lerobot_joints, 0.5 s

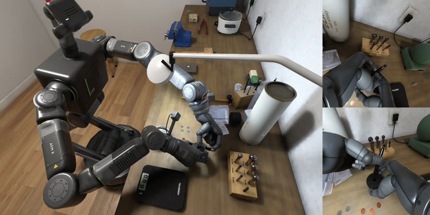R joints 76 54 -65 104 -137 59 -80, 638 -221 30, 35 54 -77, 84 -55 0, 49, tips 15 13 125, 24 76 125, 6 77 126, -10 43 56, -22 42 51. L joints 109 -19 -117 27 138 -40 68, 663 -253 92, -17 -83 -53, -91 -8 42, 0, tips 17 -36 106, 19 -55 108, 6 -45 62, -10 -43 56, -22 -42 51. Torso joints 188. Camera 588 -556 658, -17 64 -75, 98 21 -5
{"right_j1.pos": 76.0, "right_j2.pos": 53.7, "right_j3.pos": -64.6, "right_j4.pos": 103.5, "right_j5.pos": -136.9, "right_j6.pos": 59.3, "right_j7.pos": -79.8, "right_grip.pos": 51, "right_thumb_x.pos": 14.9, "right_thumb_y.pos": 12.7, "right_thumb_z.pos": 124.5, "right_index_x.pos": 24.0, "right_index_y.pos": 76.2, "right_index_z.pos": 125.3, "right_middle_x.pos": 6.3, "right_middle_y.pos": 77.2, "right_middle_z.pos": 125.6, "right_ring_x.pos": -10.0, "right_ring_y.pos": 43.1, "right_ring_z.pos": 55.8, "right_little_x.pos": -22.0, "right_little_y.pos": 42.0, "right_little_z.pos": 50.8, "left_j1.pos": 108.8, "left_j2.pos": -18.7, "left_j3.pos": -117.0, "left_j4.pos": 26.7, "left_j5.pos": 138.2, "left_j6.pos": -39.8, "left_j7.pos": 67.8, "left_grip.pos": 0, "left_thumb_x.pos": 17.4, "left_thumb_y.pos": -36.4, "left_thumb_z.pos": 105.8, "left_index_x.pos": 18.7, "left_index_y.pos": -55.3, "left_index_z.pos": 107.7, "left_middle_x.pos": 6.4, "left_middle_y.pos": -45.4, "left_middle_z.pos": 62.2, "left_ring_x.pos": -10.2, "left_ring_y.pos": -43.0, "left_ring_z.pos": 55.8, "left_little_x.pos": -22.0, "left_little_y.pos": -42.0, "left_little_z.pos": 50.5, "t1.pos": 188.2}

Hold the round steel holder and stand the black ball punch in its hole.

{"right_j1.pos": 76.1, "right_j2.pos": 53.8, "right_j3.pos": -64.5, "right_j4.pos": 103.7, "right_j5.pos": -136.8, "right_j6.pos": 59.4, "right_j7.pos": -79.8, "right_grip.pos": 35, "right_thumb_x.pos": 17.6, "right_thumb_y.pos": 42.8, "right_thumb_z.pos": 118.5, "right_index_x.pos": 21.8, "right_index_y.pos": 60.7, "right_index_z.pos": 122.2, "right_middle_x.pos": 6.3, "right_middle_y.pos": 62.1, "right_middle_z.pos": 121.6, "right_ring_x.pos": -10.2, "right_ring_y.pos": 43.3, "right_ring_z.pos": 55.7, "right_little_x.pos": -21.6, "right_little_y.pos": 42.1, "right_little_z.pos": 50.7, "left_j1.pos": 108.8, "left_j2.pos": -18.0, "left_j3.pos": -117.4, "left_j4.pos": 28.9, "left_j5.pos": 137.4, "left_j6.pos": -38.4, "left_j7.pos": 69.1, "left_grip.pos": 0, "left_thumb_x.pos": 18.7, "left_thumb_y.pos": -51.3, "left_thumb_z.pos": 97.8, "left_index_x.pos": 22.5, "left_index_y.pos": -39.8, "left_index_z.pos": 96.2, "left_middle_x.pos": 6.4, "left_middle_y.pos": -44.7, "left_middle_z.pos": 62.7, "left_ring_x.pos": -10.7, "left_ring_y.pos": -43.4, "left_ring_z.pos": 55.4, "left_little_x.pos": -21.3, "left_little_y.pos": -41.2, "left_little_z.pos": 51.1, "t1.pos": 188.4}
